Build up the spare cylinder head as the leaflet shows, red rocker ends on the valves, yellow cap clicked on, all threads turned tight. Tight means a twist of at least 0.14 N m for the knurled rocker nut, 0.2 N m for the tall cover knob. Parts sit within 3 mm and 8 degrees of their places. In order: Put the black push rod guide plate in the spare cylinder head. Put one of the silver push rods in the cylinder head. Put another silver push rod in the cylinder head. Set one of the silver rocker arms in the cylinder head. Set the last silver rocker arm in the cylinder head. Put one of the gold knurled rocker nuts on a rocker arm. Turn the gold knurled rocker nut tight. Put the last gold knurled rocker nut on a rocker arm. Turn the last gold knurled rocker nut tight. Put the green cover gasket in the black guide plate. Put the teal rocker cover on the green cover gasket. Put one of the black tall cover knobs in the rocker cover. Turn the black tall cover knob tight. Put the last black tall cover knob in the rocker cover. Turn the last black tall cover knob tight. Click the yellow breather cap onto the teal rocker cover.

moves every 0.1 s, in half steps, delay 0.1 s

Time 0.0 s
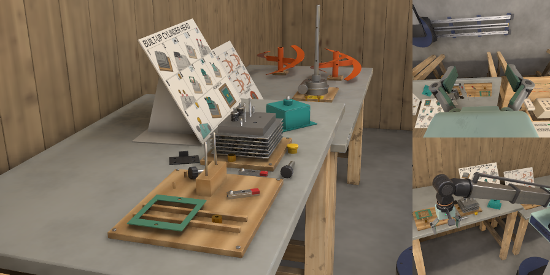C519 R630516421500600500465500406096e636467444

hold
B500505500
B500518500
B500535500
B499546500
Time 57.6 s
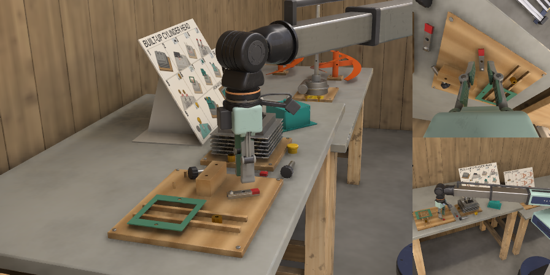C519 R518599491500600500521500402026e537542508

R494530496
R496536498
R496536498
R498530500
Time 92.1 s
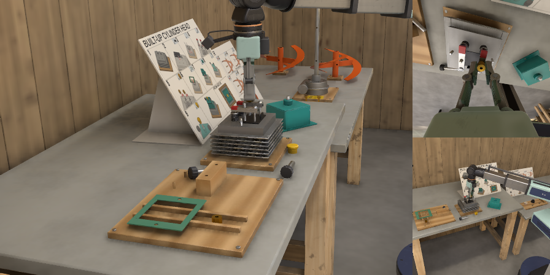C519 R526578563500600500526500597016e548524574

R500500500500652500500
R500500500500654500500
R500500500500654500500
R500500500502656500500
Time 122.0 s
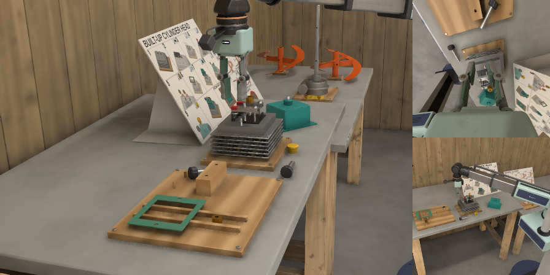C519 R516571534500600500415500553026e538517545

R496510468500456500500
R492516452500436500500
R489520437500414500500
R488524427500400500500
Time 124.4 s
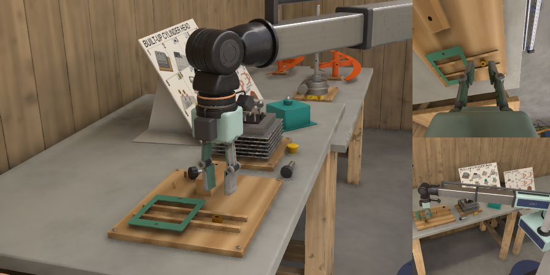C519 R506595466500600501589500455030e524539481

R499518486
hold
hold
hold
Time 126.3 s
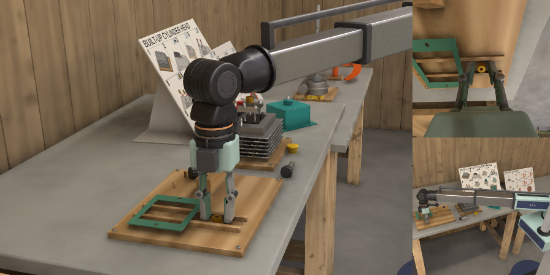C519 R504606464500600500594500466030e523548480

hold
hold
hold
hold
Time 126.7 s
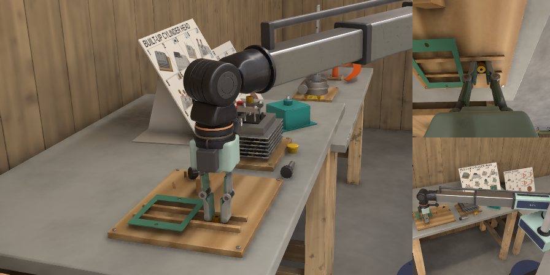C519 R504605464500600501594500466016e523548480

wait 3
R500494500
R500484502500498500500
R503468512500492500500
R506452526500484500500
R510440549500470500500
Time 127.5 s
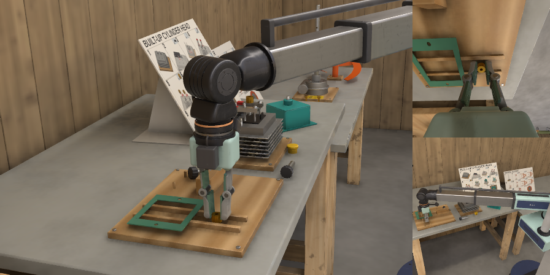C519 R505603465500600501595500468016e524544482

R514432573500458500500
R519434597500444498500
R521442613500434498500
R523448623500426500500
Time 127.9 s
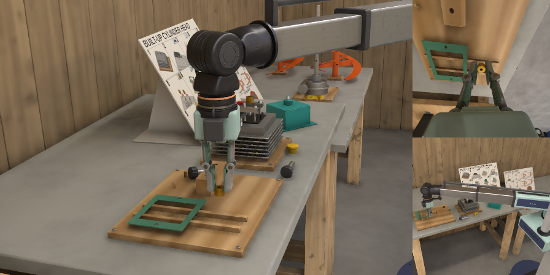C519 R507593476500600500600500491016e526535494

R526452628500422500500
R526456634500420500500
R526456634500420500500
R526456636500420500500
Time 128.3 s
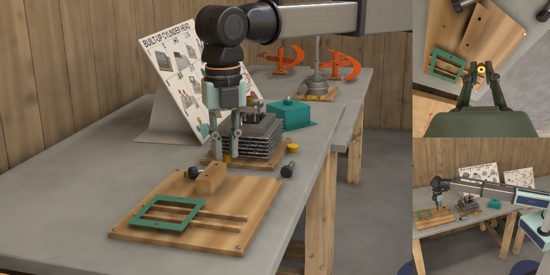C519 R510585497500600500595500532016e531529513

R526456634500420500500
R526456634502418500500
R526456634502418500500
R526458632502420500500
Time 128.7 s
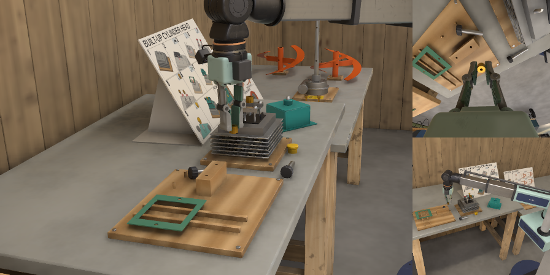C519 R514578518500600500572500569016e536523533

R526460632500420500500
R526466628500422500500
R525474622500426500500
R522486605500438500500
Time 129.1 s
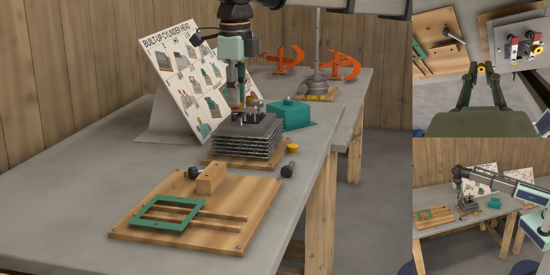C519 R518572538500600500537500593016e541518551

R516494585500450500500
R512504557500464500500
R507508536502478500500
hold
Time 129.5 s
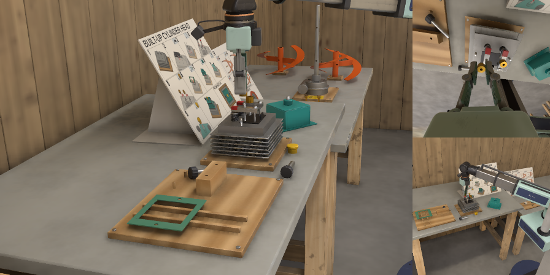C519 R521571551500600499512501599016e544518561

hold
R500502502
hold
hold
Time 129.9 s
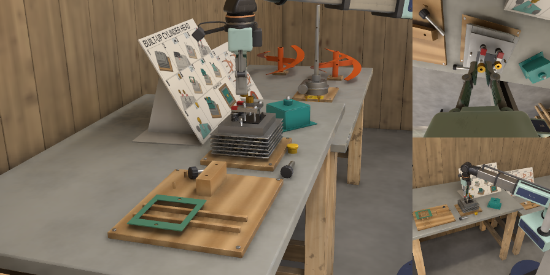C519 R521572552500600500508500600016e544519561

R500504500
R500506500
R500512500
R500516500
R500520502
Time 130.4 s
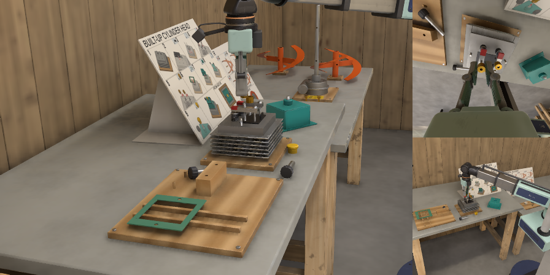C519 R521573552500600500509500600016e544519561

R500522502
R500522500
R500518500
R502514500
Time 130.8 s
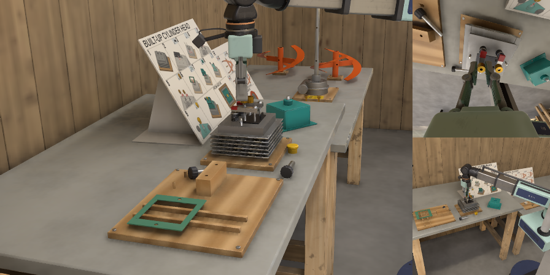C519 R521577553500600500509500600016e544523562

hold
R500504500
hold
hold
R500504502500516500500
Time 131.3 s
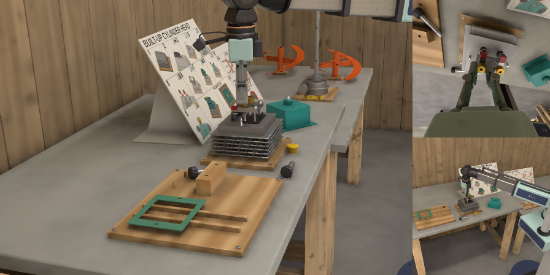C519 R521578552500600500509500600016e544524562

R500504502500536500500
R500504504500574500500
R502504506500608500500
R502504506500632500500
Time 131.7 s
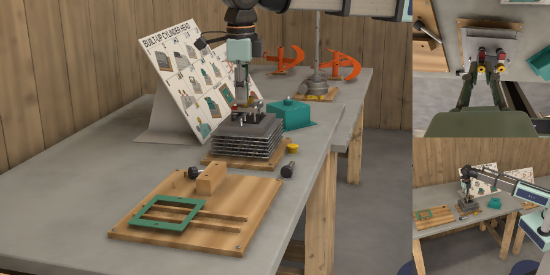C519 R521578553500600500531500595016e544524562

R504504506500644500500
R506504506500650500500
R506502506500652500500
R506502504500652500500
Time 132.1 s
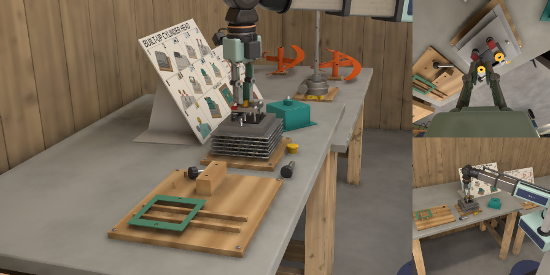C519 R522578553500600500588500548016e545524563

R508502501500652498500
R508502501500652498500
R508502499500652498500
R506502498500652498500
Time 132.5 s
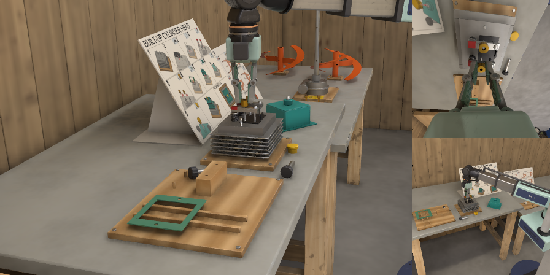C519 R523578553500600500592500460016e546524563

R506502498500652498500
R506502496500652498500
R504502496500652498500
R504502496502650498500
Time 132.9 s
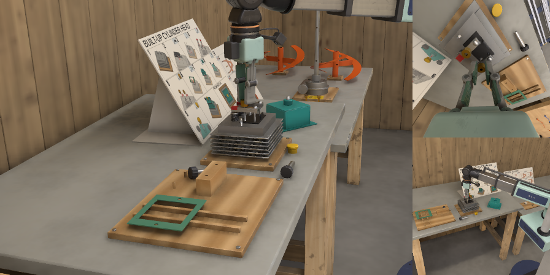C519 R524578553500600500534500406016e547524562

R502502494502650498500
R500502494500650500500
R500502494500652500500
R498502496500652500500
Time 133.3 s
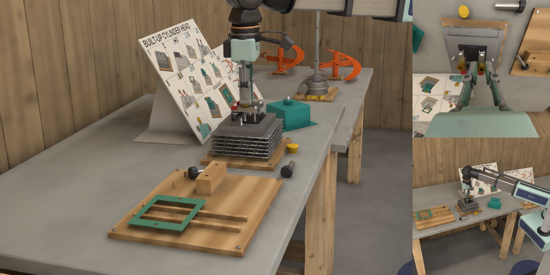C519 R523578552500600500456500410016e546524561

R496502496500652500500
R496502498500650500500
R496502498500650500500
R494502500500650500500
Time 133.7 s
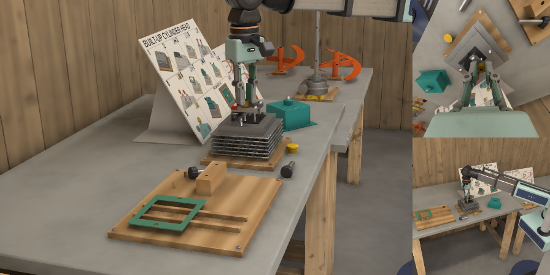C519 R523578551500600500404500470016e546524561

R494502500500652500500
R494502502500652500500
R494502504500648500500
R496502504500628500500
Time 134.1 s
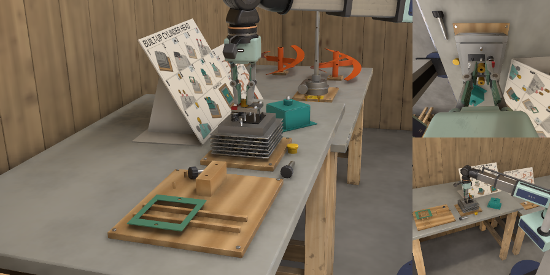C519 R522578551500600500413500549016e545524561

R496502504500602498510
R498502502500566498509
R500502502500536500500
R500500500
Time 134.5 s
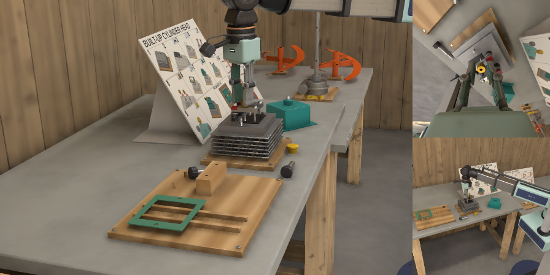C519 R521578552500600500442501582025e544524561

R500500500500502500500
R504500504500486500500
R506500506500464500500
R508500505500426500500
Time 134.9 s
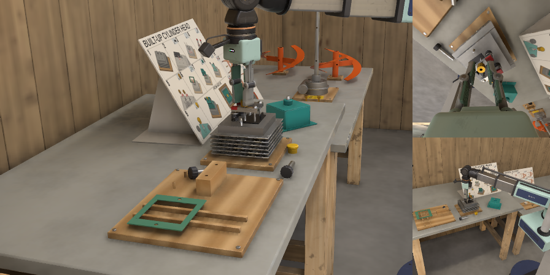C519 R522578552500600500439500579025e545524562

R504500504500390500500
R502502502500364500500
R500500500500352500500
R500500500500346500500
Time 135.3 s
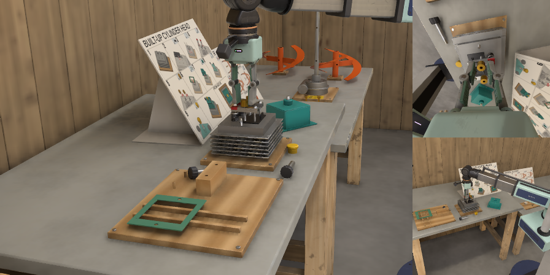C519 R522578552500600500404500527025e545524562

R500500500500346500500
R500500500500344500500
R500500500500344500500
R500500500500344500500
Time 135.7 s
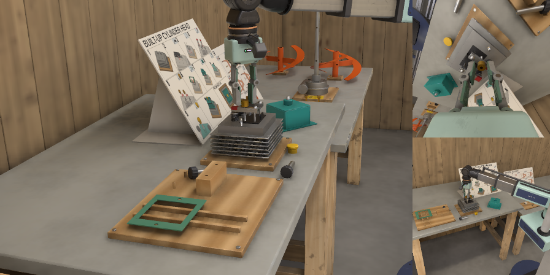C519 R522578552500600500416500447025e545524562

R500500500500346500500
R500500500500346500500
R500500500500346500500
R500500500500344500500
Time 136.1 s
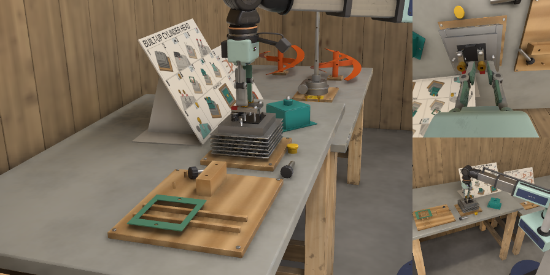C519 R522578552500600500482500402025e545524562

R500500500500344500500
R500500500500344500500
R500500500500344500500
R500500500500346500500
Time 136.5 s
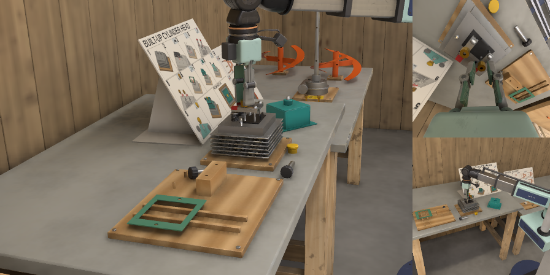C519 R522578552500600500561500421025e545524562

R500500500500346500500
R500500500500346500500
R500500500500344500500
R500500500500344500500
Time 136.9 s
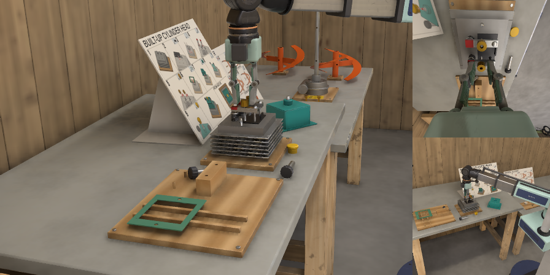C519 R522578552500600500600500492025e545524562

R500500500500344500500
R500500500500344500500
R500500500500344500500
R500500500500346500500
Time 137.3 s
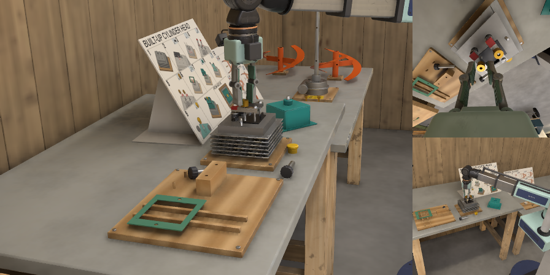C519 R522578552500600500573500569025e545524562

R500500500500350500500
R500500500500368500500
R500500500500394500475
R500500500500432500500
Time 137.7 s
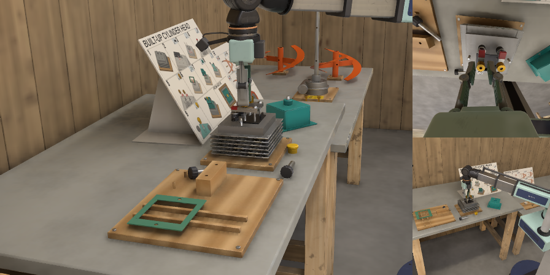C519 R522578552500600500508500600025e545524562

R500500500500462500500
hold
hold
hold
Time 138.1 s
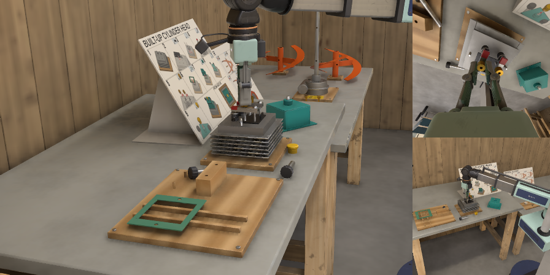C519 R522578552500600500491500600016e545524562

hold
hold
R500500502500518500500
R500500502500538500500
R500500502500578500500
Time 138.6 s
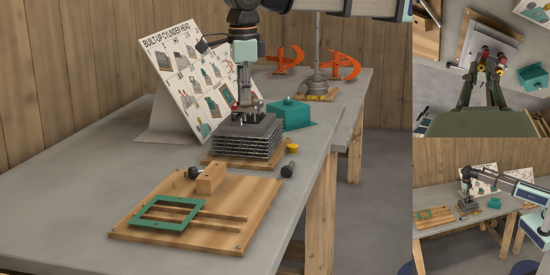C519 R522578552500600500498500600016e545524562

R500500502500612500500
R500500502500638500500
R500500502502650500500
R500500502502654500500
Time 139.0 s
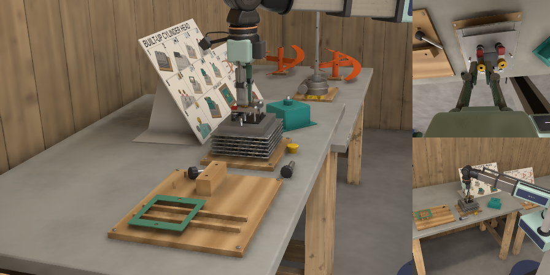C519 R522578552500600500558500581016e545524562

R500500502502656500500
R500500502500656500500
R500500502500656500500
R500500502500656500500
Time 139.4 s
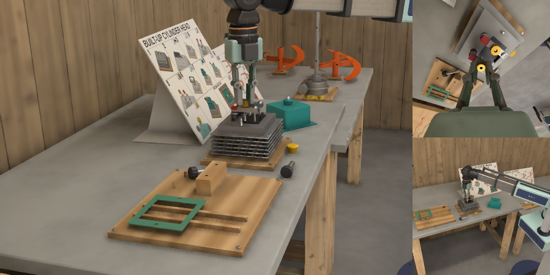C519 R522578552500600500599500512016e545524562

R500500502500656500500
R500500502500658500500
R500500502500658498500
R500500502500658498500
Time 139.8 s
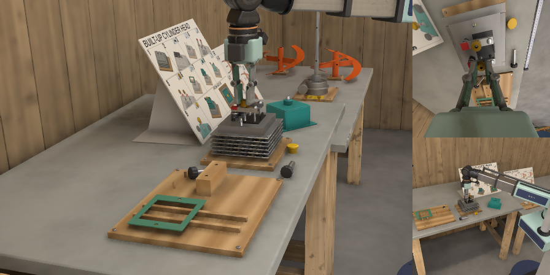C519 R522578552500600500576500435016e545524562

R500500502500656498500
R500500502502656500500
R502500502502656500500
R502500502502658500500
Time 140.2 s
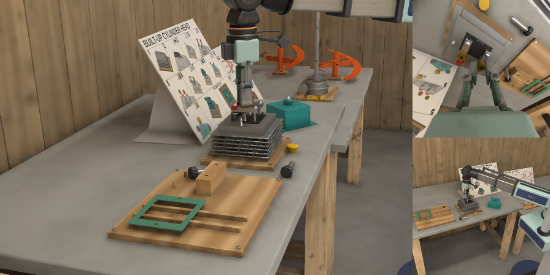C519 R522578552500600500503500400016e545524562

R502500502500658500500
R500500502500658500500
R500500502500656500500
R500500502500656500500
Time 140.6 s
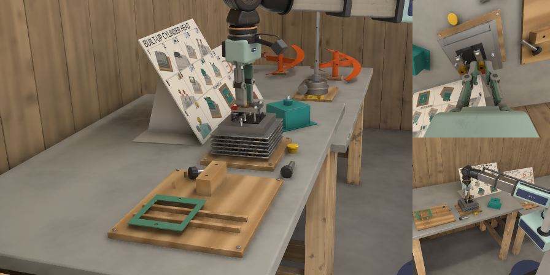C519 R522578552500600500428500431016e545524562

R500500502500656500500
R500500500500658500500
R500498500500658500500
R500498500500658500500
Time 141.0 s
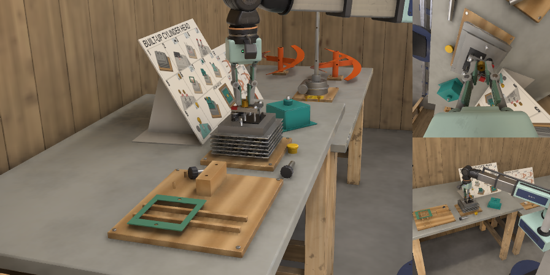C519 R522578552500600500400500508016e545524562

R500498502500652500500
R500498502500632500500
R500498502500606500510
R500498502500568500509
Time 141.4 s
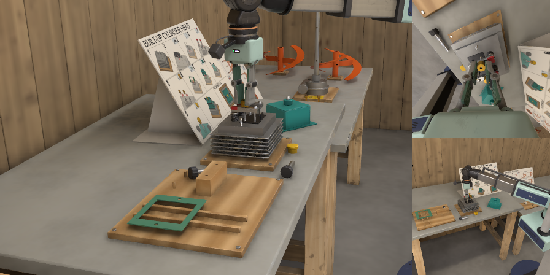C519 R522578552500600500432500573016e545524562

hold
R500500498500516498500
R500502498500502498500
R500502498500486500500
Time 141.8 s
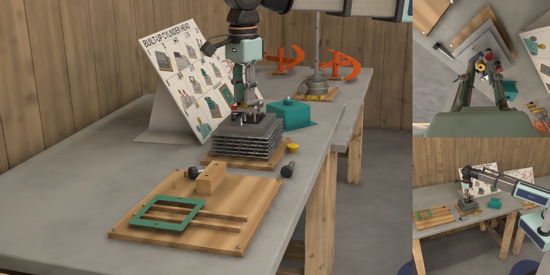C519 R522578552500600500444500583025e545524562

R500502500500462500500
R500502500500426500500
R500500500500390500500
R500500500500364500500
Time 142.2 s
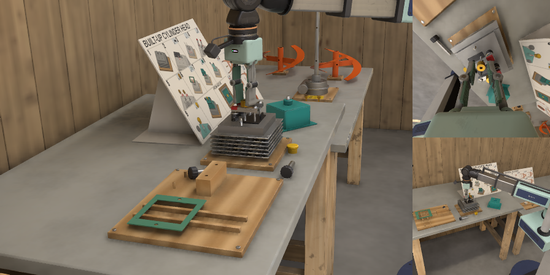C519 R522579552500600500421500561025e545524562

R500500500500352500500
R500500500500348500500
R500500500500346500500
R500500500500344500500
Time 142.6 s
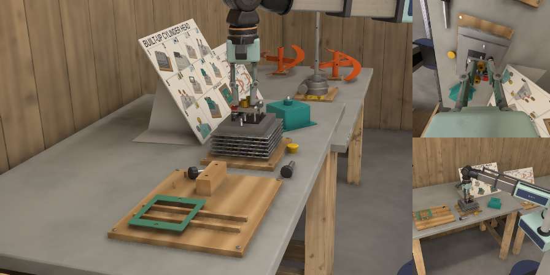C519 R522578552500600500401500486025e545524562

R500500500500344500500
R500500500500344500500
R500500500500346500500
R500500500500346500500
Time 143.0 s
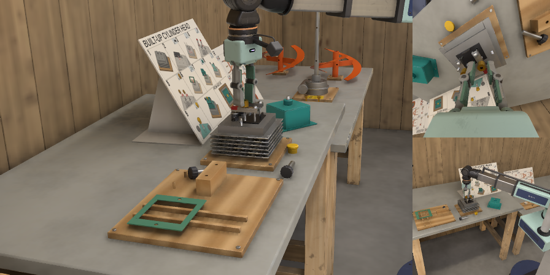C519 R522578552500600500444500417025e545524562

R500500500500346498500
R500500500500344498500
R500500500500344498500
R500500500498344500500
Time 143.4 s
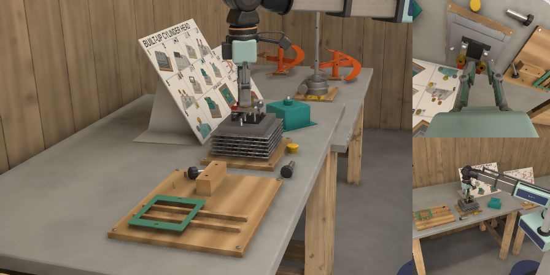C519 R522578552500600500524500403025e545524562

R500500500498344500500
R500500500500344500500
R500500500500346500500
R500500500500346500500
